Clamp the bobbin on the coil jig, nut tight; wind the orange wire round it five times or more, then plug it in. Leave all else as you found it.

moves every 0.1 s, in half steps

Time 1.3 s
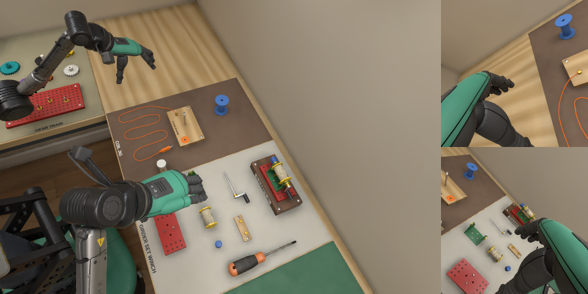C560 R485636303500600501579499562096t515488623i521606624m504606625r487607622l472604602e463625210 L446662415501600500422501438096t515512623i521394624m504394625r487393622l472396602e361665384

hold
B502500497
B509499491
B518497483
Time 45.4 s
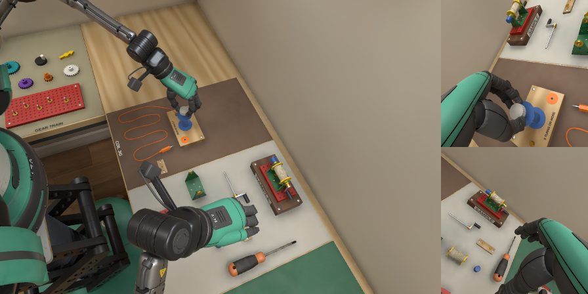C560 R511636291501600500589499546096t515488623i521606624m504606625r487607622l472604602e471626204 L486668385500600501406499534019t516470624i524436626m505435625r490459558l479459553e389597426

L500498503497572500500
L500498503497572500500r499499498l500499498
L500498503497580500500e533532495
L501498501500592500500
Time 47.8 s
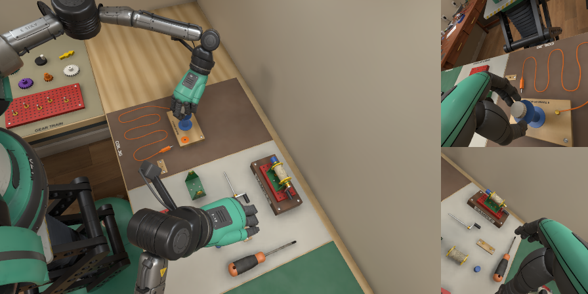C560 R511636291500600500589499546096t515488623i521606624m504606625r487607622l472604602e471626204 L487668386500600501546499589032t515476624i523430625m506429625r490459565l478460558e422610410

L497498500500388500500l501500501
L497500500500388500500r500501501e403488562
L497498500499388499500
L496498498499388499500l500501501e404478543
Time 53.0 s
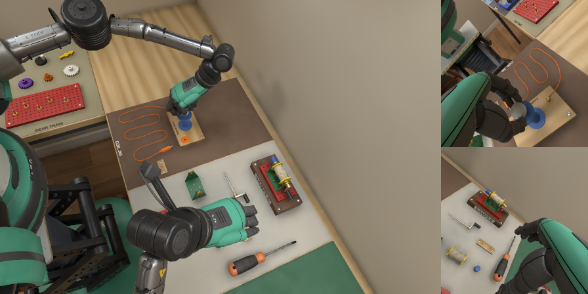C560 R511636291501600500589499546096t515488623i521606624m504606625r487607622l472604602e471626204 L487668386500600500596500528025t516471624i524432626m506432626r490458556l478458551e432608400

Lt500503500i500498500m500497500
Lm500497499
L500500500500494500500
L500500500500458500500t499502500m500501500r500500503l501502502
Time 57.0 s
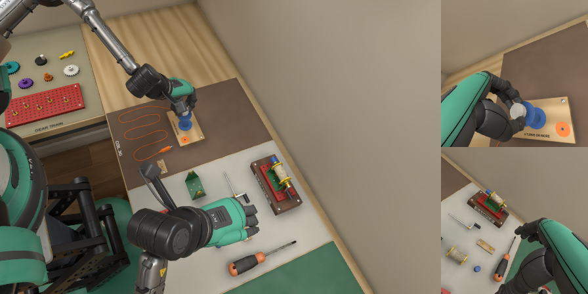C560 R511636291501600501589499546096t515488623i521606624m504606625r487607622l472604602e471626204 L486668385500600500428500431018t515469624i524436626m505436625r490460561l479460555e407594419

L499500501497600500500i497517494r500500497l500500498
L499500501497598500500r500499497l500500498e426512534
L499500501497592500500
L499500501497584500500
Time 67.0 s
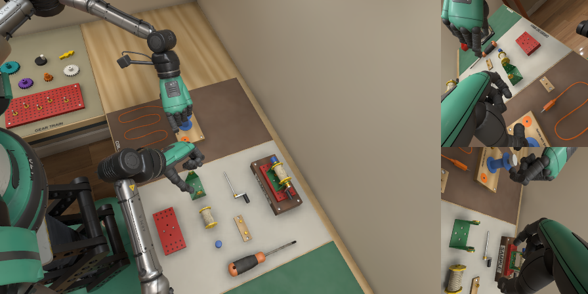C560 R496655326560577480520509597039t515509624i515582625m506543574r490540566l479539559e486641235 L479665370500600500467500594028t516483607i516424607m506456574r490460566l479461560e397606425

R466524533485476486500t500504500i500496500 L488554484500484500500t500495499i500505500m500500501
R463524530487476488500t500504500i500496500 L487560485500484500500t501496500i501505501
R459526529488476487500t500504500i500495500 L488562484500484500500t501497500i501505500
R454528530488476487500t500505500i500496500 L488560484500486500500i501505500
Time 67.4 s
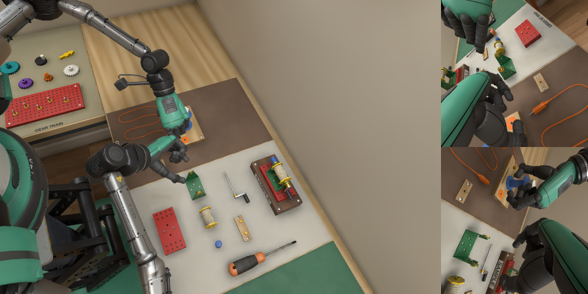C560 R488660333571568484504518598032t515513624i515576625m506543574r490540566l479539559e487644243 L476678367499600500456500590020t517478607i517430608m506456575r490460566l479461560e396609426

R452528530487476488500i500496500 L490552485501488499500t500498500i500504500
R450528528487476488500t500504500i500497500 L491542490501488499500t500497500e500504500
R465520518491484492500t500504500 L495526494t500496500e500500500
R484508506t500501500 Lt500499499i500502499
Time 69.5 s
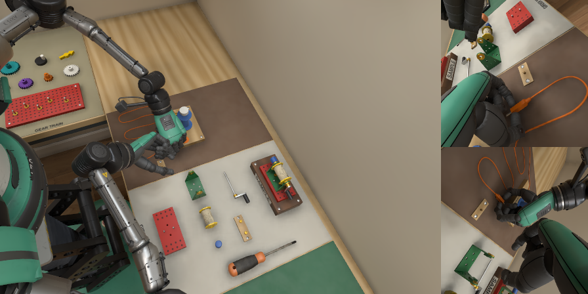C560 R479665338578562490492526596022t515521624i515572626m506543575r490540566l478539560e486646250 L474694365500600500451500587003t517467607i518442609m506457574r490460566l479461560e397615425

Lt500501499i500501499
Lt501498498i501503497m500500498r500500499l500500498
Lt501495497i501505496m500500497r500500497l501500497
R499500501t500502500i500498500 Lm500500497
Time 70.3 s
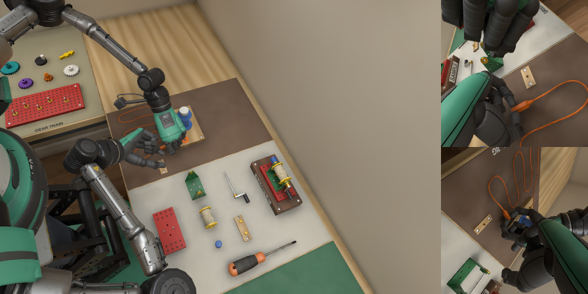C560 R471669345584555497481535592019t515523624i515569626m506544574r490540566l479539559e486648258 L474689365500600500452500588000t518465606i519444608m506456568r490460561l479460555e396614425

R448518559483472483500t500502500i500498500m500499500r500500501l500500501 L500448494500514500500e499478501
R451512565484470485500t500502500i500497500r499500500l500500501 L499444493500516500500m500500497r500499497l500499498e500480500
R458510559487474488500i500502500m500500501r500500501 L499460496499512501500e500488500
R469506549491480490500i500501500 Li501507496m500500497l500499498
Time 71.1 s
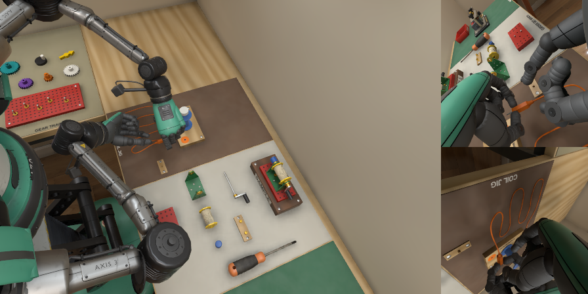C560 R460672361589543511466550580015t515526624i515568625m506543574r490540566l479539560e483647279 L474680364500600500461500592001t518465606i519444608m506455563r490458557l478459551e396610425

hold
R500500500i500499500 L500500500
R508510500506500497500t500504499i500496499m500500499r500500499l500500499
R520524501515502492500t500500501i500499500m500501500
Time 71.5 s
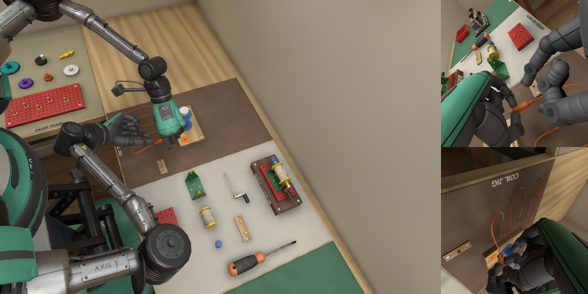C560 R461673361590542512467548581012t515528624i515566625m506543574r490540566l479539559e483647278 L474680364500600500461500592001t518465606i519444608m506455563r490458556l478458551e397610425

R524526500516502491500t500504499i500496499
R523520501510500494500t500499500i500501500
R521514503504500496500t500503500i500498500
R521510503t501511498i502490498m500499498r500500499l500500499
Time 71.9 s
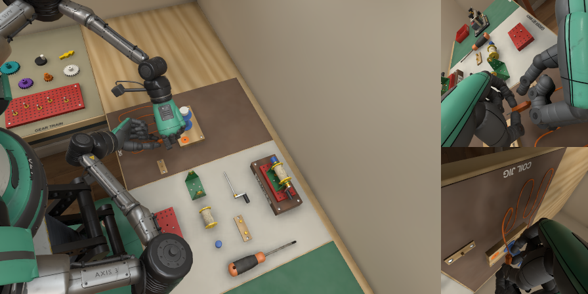C560 R466677362592537514470544585010t515529624i516565625m506544574r490540565l479539559e484648273 L474680364500600500461500592001t518465606i519444608m506455563r490458556l478458551e397610425

R513504502t500499500i500502500m500499500
R506500500t499497501i499503501r500500501l500500501
Rt499494501i498505501
Rt500499501
Rt500505500i500495500
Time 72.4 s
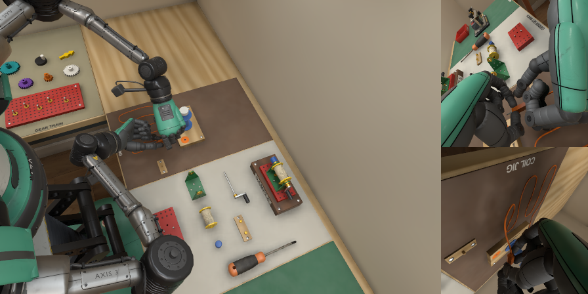C560 R467678362592537514470544585011t515529624i515566625m507543574r490540566l478539560e484647272 L474680364500600500461500592001t518465606i519444608m506455563r490458556l478458551e397610425

hold
Rt500506500i501495500
Rt500505500i500499500
Rt500504500
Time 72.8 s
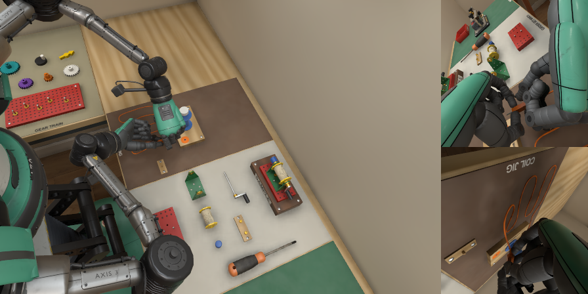C560 R467678362592537514470544585002t515535625i515562626m507543574r490540566l478539560e484647272 L474680364500600500461500592001t518465606i519444608m506455563r490458556l478458551e397610425

Rt500505500
Rt500505500
Rt500502499i500498499
Rt501511496i502486496m500500498r500500498l501500499
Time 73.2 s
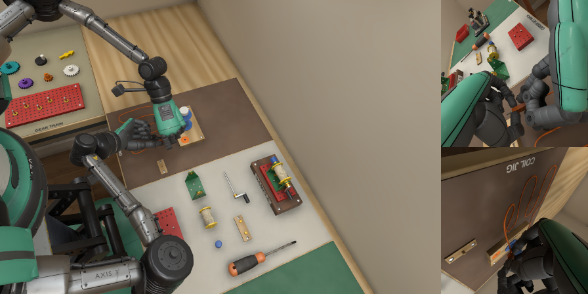C560 R467678362592537514470544585000t515539625i515562626m507543574r490540566l478539560e484647272 L474680364500600500461500592001t518465606i519444608m506455563r490458556l478458551e397610425

Rt502520491i504477491m500500497r500500497l501500497
Rt503527487i505472487m500500497
Ri505473488m500500497r500500497l501500497
Rm500500497r500500497
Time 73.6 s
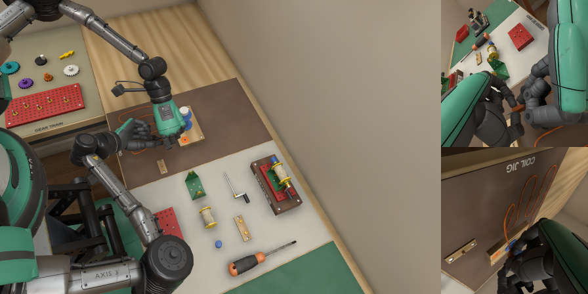C560 R467678362592537514470544585000t515540624i517560625m507543571r491540563l479539557e484647272 L474680364500600500461500592001t518465606i519444608m506455563r490458556l478458551e397610425

Rm500500497l500500498
Rm500500497r500500497l500500498
hold
Rm500500497r499500497l500501498
hold
Rt504525488m500500497r500501498l500501498 Lt502494497r500499500
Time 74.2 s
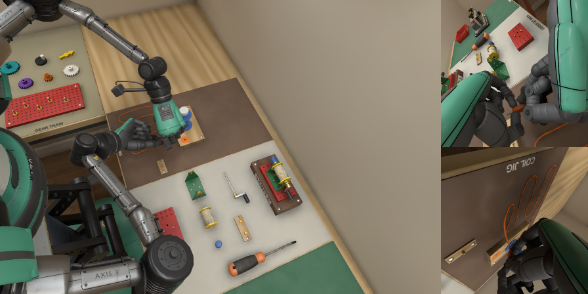C560 R467678362592537514470544585000t515541624i516560625m507544565r490540558l479540553e484647272 L474680364500600500461500592001t518465606i519444608m506455563r490458556l478458551e397610425

R497498500
hold
Rm500501499r499502499l500501499
hold
hold
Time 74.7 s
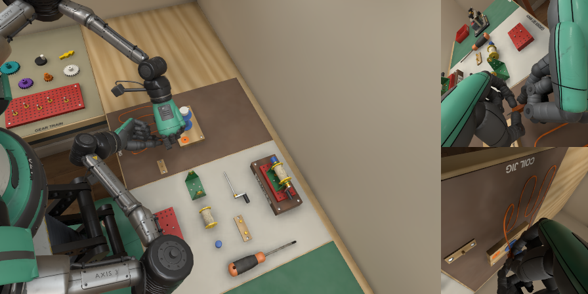C560 R467677362592537514470544585000t515540624i516560625m507544563r490542556l478541551e484647272 L474680364500600500461500592001t518466607i519444608m506455563r490457556l478458551e396610425

Lt500496498i500504498
Lt500499500i500501500
Lt500501500i500499500
Lt500502500i500498500
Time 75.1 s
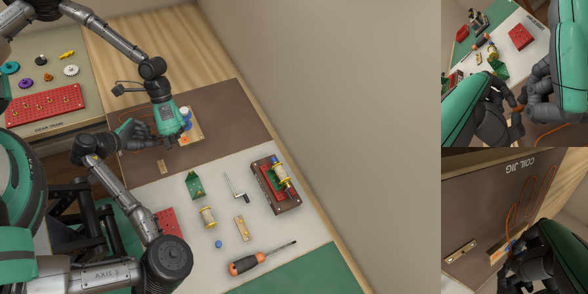C560 R467677362592537514470544585000t515541624i516560625m507544563r490542556l478541551e484647272 L474680364500600500461500592002t518467607i519444608m506455563r490457556l478458551e396610425

R499500499 Lt500502500i500498500
Lt500503500i500497500
Lt499507501i499492500m500501503r500501502l500501501
Lt499506500i498491500m500500506r500500504l501503503
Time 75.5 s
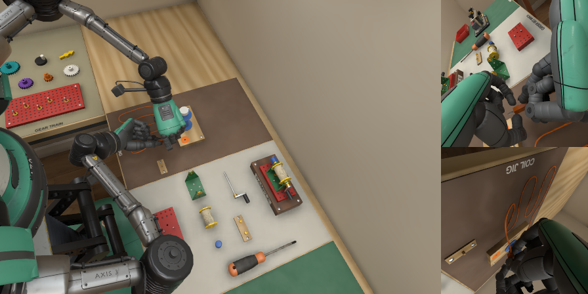C560 R467678362592537514470544585000t515540624i516560625m507544563r490542556l478541551e484647272 L474680364500600500461500592011t518472607i519437608m506456565r490458557l478459551e397610425

Lt499503500m500501507r500501504l500502504
Lt500500499m500500506r500502506l501501506
L500492500m500500505r500502505
L500472500r500501504l501500504
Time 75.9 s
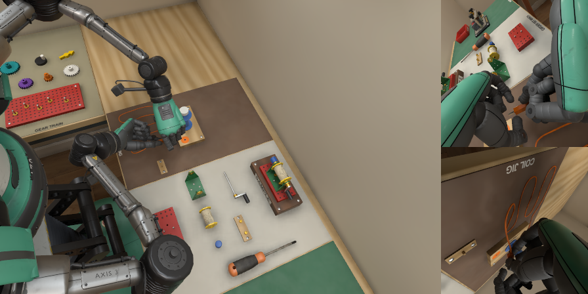C560 R467678362592537514470544585000t515540624i516560625m507544563r490542556l478541551e484647272 L474679364500600500461500592014t518473606i517433608m506456573r490460564l479460558e396609425

L497448503l500500502
L491428511499496499500i500500499r500500502
R508498500504500502500 L479420524497492497500r500500501
R534494502507504507500 L458436549495484497500e417480518
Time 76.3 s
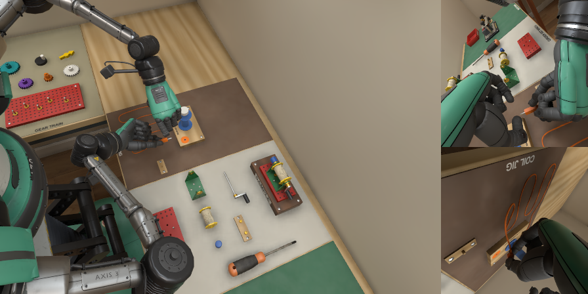C560 R469677362592538514470542586000t515540624i516560625m507544563r490542556l478541551e485647272 L471664368502600499457502590014t518473606i517433607m506456574r490460566l478460559e390606427

R562490504513508515500 L439454570493478495500m500500501
R589490506519510521500 L432464580493476495500
R606492507523512525500e515480439 L433468581493474495500
R613496512524512527500 L437474586493474495500
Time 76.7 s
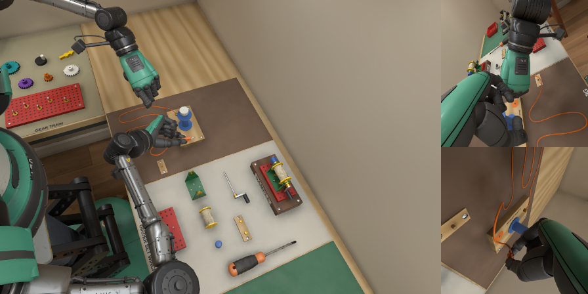C560 R488676364585551513472524593000t515540624i516560625m507544563r490542556l478541551e488644261 L456656385508600494440509580014t518473606i517433607m506456574r490460566l478460559e363607429

R612500523524512527500 L441480590493476495500
R606504537523512525500 L446486596493478495500
R595504555521512524500 L450488601493478495500
R574504576517510519500 L452492602493478495500
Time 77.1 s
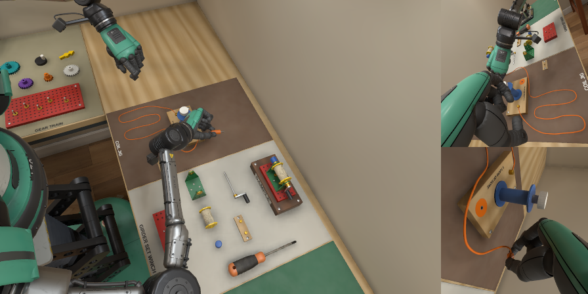C560 R510677374575564514478505597000t515540624i516560625m507544563r490542556l478541551e488643259 L445653405513599491428516568014t518473606i517433607m506456574r490460566l478460559e342611422

R549502593511506512500e497494581 L452494602495478497500
R514500606505502506500e489492599 L453494601496478496500e456520475
R482500609e478494605 L453494601495478494500
R455498602500500497500t505525488m500501500r500501499 L453494601493478495500
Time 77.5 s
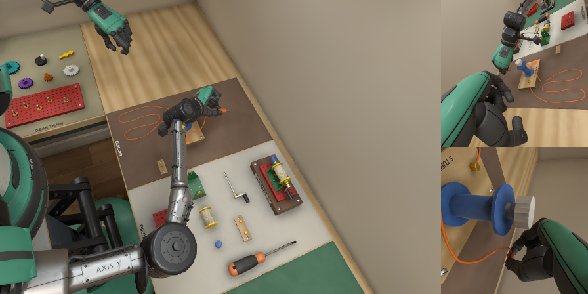C560 R511678396572567515480500598000t516540624i516560625m507545563r490542556l478541551e486642279 L434651427519597489419522554014t518473606i517433607m506456574r490460566l478460559e331615416

R431498591500502494500 L455494594495480497500
R412496573502502490500 L463494579497484497500
R396496552502502487500e465496560 L473496557497488497500
R388494525504504483500e474492542 L487498528499494499500
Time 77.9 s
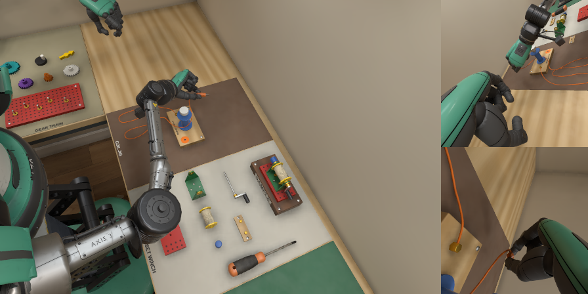C560 R492677409577562514482501598000t516540624i516560625m507545563r490543556l478542551e477642295 L427650442523596488414527544014t518473606i517433607m506456574r490460566l478460559e329616414

R388492498504504480500e477506526
R393494470504504480500e478526506
R404496446503504479500e485536492
R421494426503506479500e493536477
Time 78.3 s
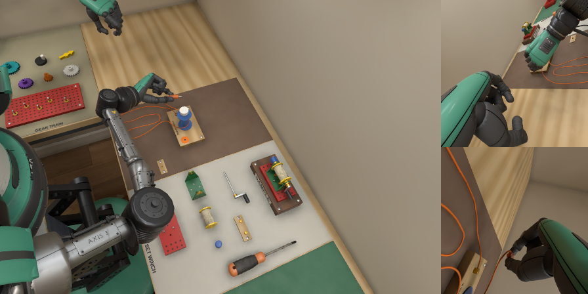C560 R470675401586549513485500599000t517540624i516560625m507545563r490543556l478542551e473646297 L427650442523597488414526544014t518473606i517433607m506456574r490460566l478460559e329616414

R441496410500506482500e499536463
R466496399501506486500e513526448
R491498390500508492500e526514436
R519500392499508499500
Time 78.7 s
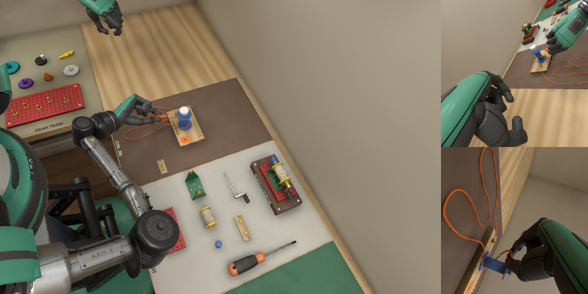C560 R465674379590542510489499599000t517540624i516560625m507545563r490543556l478542551e476652286 L427650442523597488414526544014t518473606i517433607m506456574r490460566l478460559e329616414

R544502399497506503500
R567502413497506508500
R586504431498508515500e535476404
R600504453498508518500
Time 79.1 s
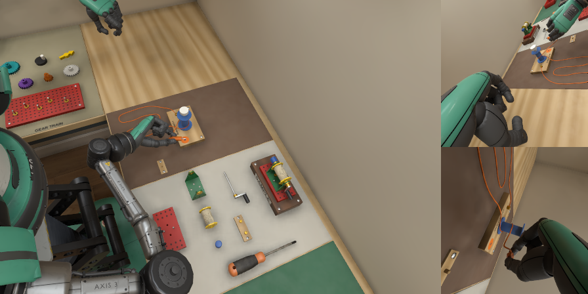C560 R481675362587549506494499600000t517541624i516560625m507545563r490543556l478542551e484650266 L427650442523597488414526544014t518473606i517433607m506456574r490460566l478460559e329616414

R609504478498506518500
R612504505499506520500
R606504532499506520500e516472499
R593504556499504517500t502524488i505472487e512476535
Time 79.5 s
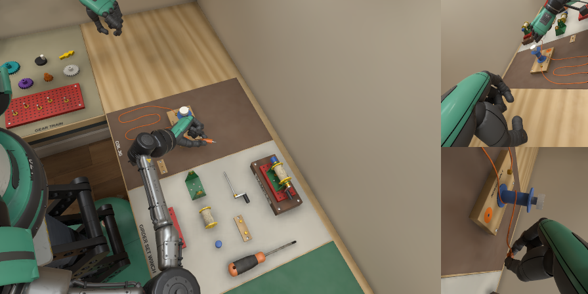C560 R504677365579561501498500600000t517541624i516560625m507545563r490543556l478542551e488644258 L427650442523597488414526544014t518473606i517433607m506456574r490460566l478460559e329616414

R576502577501502513500e504484561
R554502594501502510500e495490585
R531500604501502507500e486490601
R504500609e474492606
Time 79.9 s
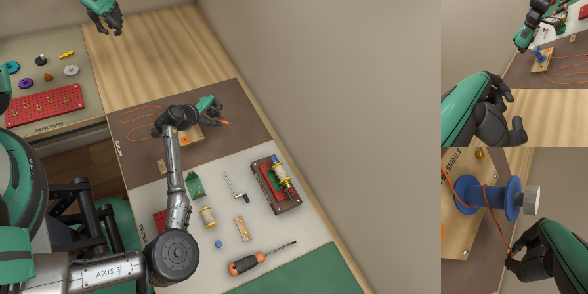C560 R514678386574567499500501600000t517540624i516560625m507545563r490543556l478542551e487641275 L427650442523597488414526544014t518473606i517433607m506456574r490460566l478460559e329616414

R478496608e464492607
R450498601500500494500e456496601
R427496587500500492500e457484590
R408494568501498489500e459482574
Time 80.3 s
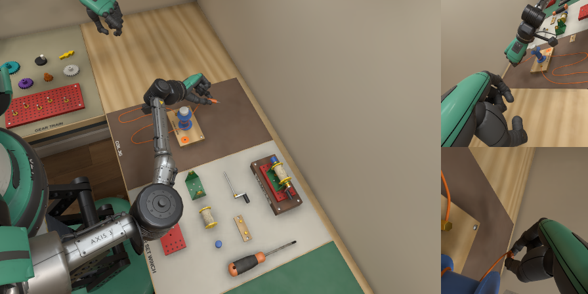C560 R502677406577564499501501600000t517540624i516560625m507545563r490543556l478542551e478638296 L427650442523597488414526544014t518473606i517433607m506456574r490460566l478460559e329616414

R411494547501498486500e462490553
R446498521
R483498505
hold
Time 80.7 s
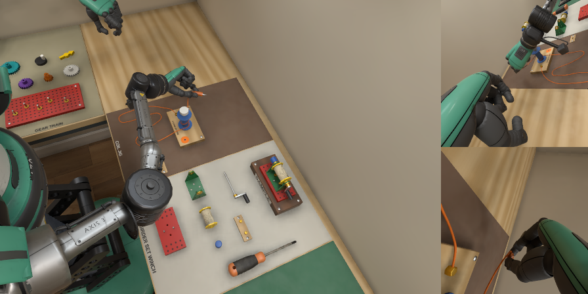C560 R492676410580560500500500600000t517540624i516560625m507545563r490543556l478542551e473637304 L427650442523597488414526544014t518473606i517433607m506456574r490460566l478460559e329616414

Rt501525489
R486498499500500497500
R444496497500500492500
R407496486501498483500
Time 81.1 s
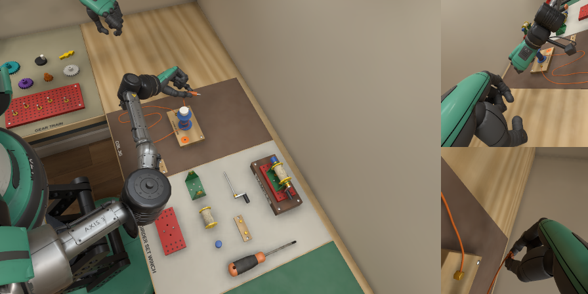C560 R484676409582557500500500600000t516540624i516559625m507545563r490543556l478542551e472638304 L427650442523597488414526544014t518473606i517433607m506456574r490460566l478460559e329616414

R396494464500498479500e480536499
R407496441498500480500e481554482
R427496421500502482500e485568460
R447496405499502484500e491574441
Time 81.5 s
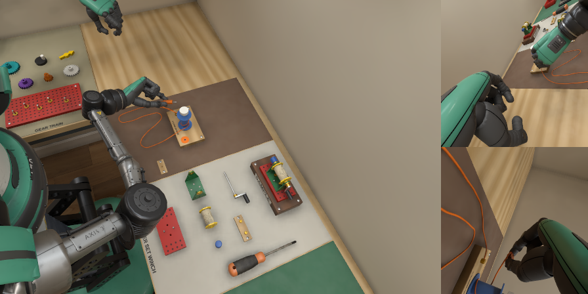C560 R467675395589545501499499600000t516539624i516559625m507545563r490543556l478542551e469648300 L427650442523597488414526544014t518473606i517433607m506456574r490460566l478460559e329616414

R472498394498502489500e507560427
R499498391
R527500392499502501500
R551502401500502508500
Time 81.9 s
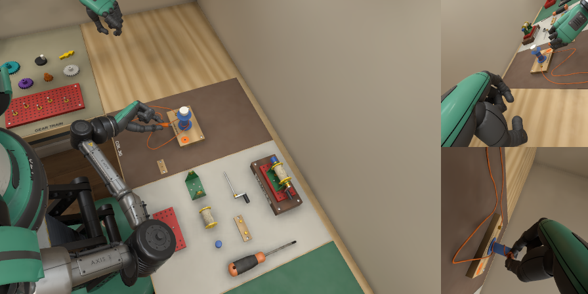C560 R468675372590543501499499600000t516540624i516559625m507545563r490543556l478542551e474657282 L427650442523597488414526544014t518473606i517433607m506456574r490460566l478460559e329616414

R574504415499502511500e546484395
R592504434498502515500
R604504461500502518500
R608506486499502520500
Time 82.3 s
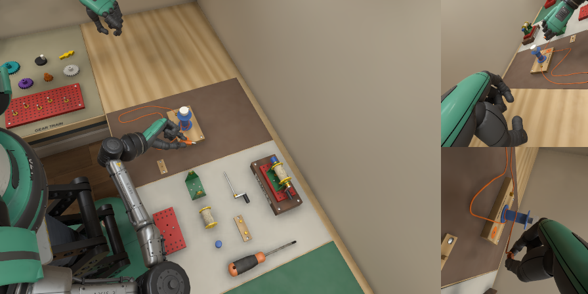C560 R489676361584554500500500600000t516540624i516559625m507545563r490543556l478542551e483653261 L427650442523597488414526544014t518473606i517433607m506456574r490460566l478460559e329616414

R610504512500500518500e521468473
R603502537501500516500e520470504
R590502562501500516500e513478539
R572502581501500513500e505484565
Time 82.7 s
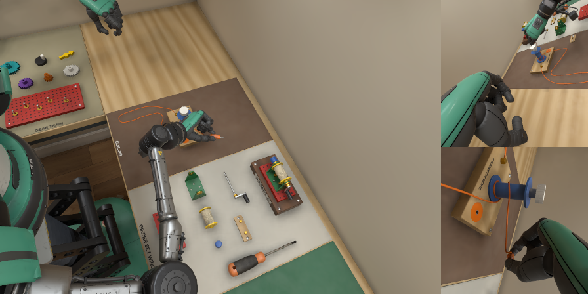C560 R509677371577564500500500600000t516540624i516559625m507545563r490543556l478542551e487647262 L427650442523597488414526544014t518473606i517433607m506456574r490460566l478460559e329616414

R548502596501500510500e495486588
R524500608e487480600
R494500610e478478605
R470498607e467484602
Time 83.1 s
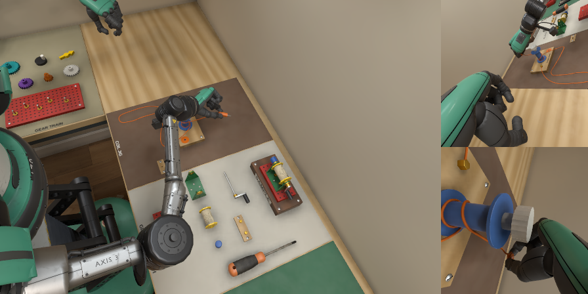C560 R512677393574567499501500600000t516540624i516559625m507545563r490543556l478542551e484643283 L427650442523597488414526544014t518473606i517433607m506456574r490460566l478460559e329616414

R444496596500498494500e461486594
R423496582500498492500e460478584
R404494561501498486500e459484569
R394494538501500483500e460498549
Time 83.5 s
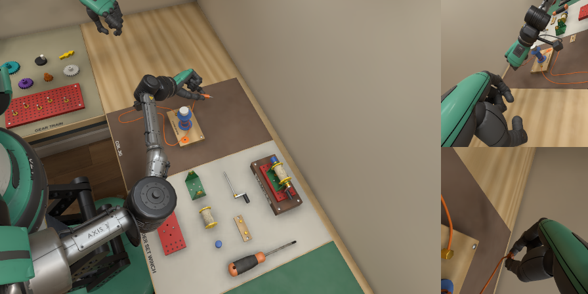C560 R495677409579561500500500600000t516539624i516559625m507545563r490543556l478542551e475639301 L427650442523597488414526544014t518473606i517433607m506456574r490460566l478460559e329616414

R389494511501500483500e464516529
R390494485501498480500e472526511
R398494457500498479500
R412494434498500480500e493538480
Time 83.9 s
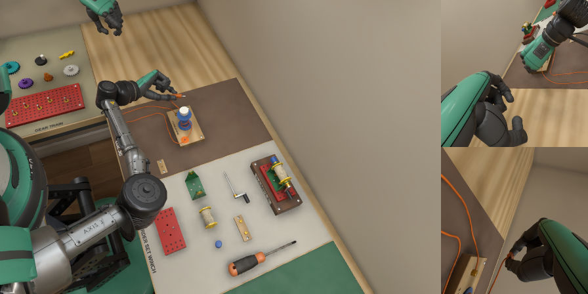C560 R472675403587549501499499600000t516539624i516559625m507545563r490543556l478542551e469643304 L427650442523597488414526544014t518473606i517433607m506456574r490460566l478460559e329616414

R433496415498502483500e492560458
R453498402498502486500e492574437
R479498393499502490500e507558421
R506500390
